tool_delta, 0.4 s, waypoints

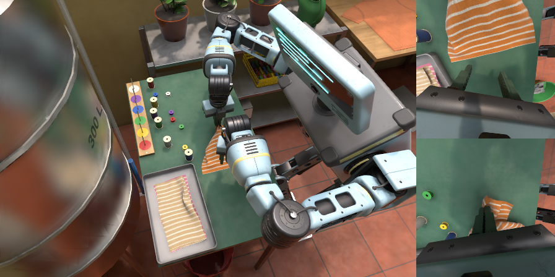R 40 921 712, 0 100 0, 96 -1 29, 2. L 88 903 516, 0 100 0, 98 0 -18, 60. Base. Camera 983, 0 82 57, 100 0 0

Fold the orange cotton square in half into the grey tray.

R502501500500500500502 L516506512500501470500 B500500500
